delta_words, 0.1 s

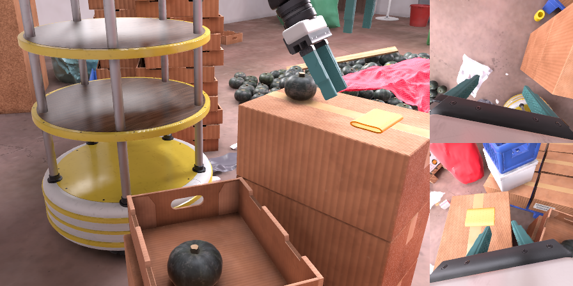R 238 246 803, 46 83 -31, -55 -1 -84, 52. L 421 198 1268, 0 100 0, -69 0 -73, 110. Camera 898, 0 41 91, 100 0 0

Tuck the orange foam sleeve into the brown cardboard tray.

R right 37 up 7 away 28 ccw 3 L tipaway 0
